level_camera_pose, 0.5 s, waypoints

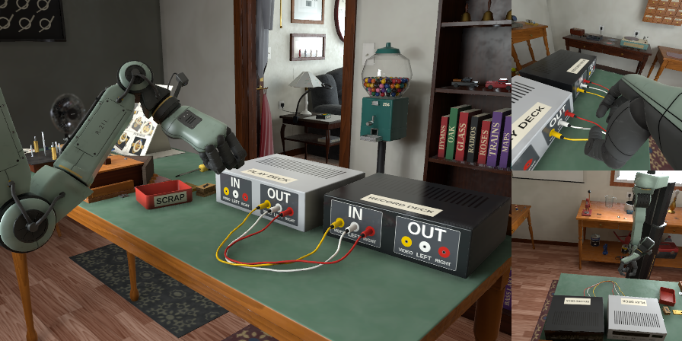R -62 252 963, 36 87 35, 74 -3 -67, 9, tips 22 37 128, 24 77 131, 8 53 89, -13 49 79. Base. Camera 405, 0 26 97, 100 1 0
R485563491536587535574497433009t500500500i500500500m500500500r500500500 B500500500

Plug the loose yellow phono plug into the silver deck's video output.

done
